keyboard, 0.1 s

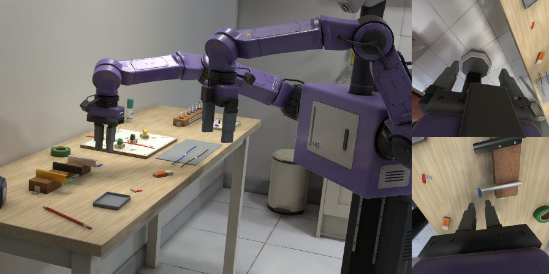R -254 469 1661, 0 100 0, -95 0 32, 24. L 56 343 1425, 0 100 0, -45 0 89, 94. Camera 1353, 2 24 97, 100 -8 0

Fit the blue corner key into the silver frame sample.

R> d8 r12 s2
